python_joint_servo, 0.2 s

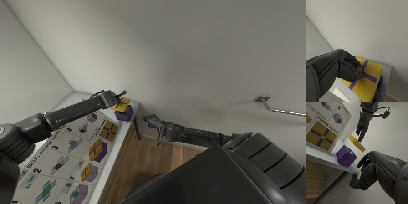R joints -3 49 -40 126 -21 -36 61, 432 -141 97, 47 17 -87, 81 30 50, 11, tips 14 23 90, 14 56 92, 5 36 62, -8 34 56, -18 33 50. L joints 79 18 -97 88 34 -63 107, 609 -30 181, 15 -32 -93, -97 -24 -8, 12, tips 13 -26 105, 20 -50 106, 6 -51 105, -8 -34 50, -18 -34 45. Torso joints 777. Base. Head -26 49. Camera 124 -35 665, 59 -29 -75, -44 -90 0
right.servo_j([-0.055, 0.855, -0.701, 2.191, -0.368, -0.633, 1.063])
right.gripper.move(0.011)
right.move_thumb(0.014, 0.023, 0.090)
right.move_index(0.014, 0.056, 0.092)
right.move_middle(0.005, 0.036, 0.062)
right.move_ring(-0.008, 0.034, 0.056)
right.move_little(-0.018, 0.033, 0.050)
left.servo_j([1.374, 0.313, -1.694, 1.530, 0.593, -1.094, 1.873])
left.gripper.move(0.012)
left.move_thumb(0.013, -0.026, 0.105)
left.move_index(0.020, -0.050, 0.106)
left.move_middle(0.006, -0.051, 0.105)
left.move_ring(-0.008, -0.034, 0.050)
left.move_little(-0.018, -0.034, 0.045)
torso.move(0.777)
base.move(0.000, 0.000, 0.000)
head.move(-0.451, 0.849)

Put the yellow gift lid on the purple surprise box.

right.servo_j([-0.056, 0.855, -0.700, 2.190, -0.370, -0.632, 1.064])
right.move_index(0.015, 0.056, 0.091)
right.move_middle(0.005, 0.037, 0.062)
right.move_little(-0.018, 0.033, 0.049)
left.servo_j([1.312, 0.276, -1.706, 1.474, 0.519, -1.069, 1.911])
left.gripper.move(0.000)
left.move_thumb(0.013, -0.032, 0.103)
left.move_index(0.019, -0.046, 0.105)
left.move_middle(0.005, -0.048, 0.104)
left.move_ring(-0.008, -0.034, 0.051)
left.move_little(-0.017, -0.034, 0.045)
head.move(-0.449, 0.848)
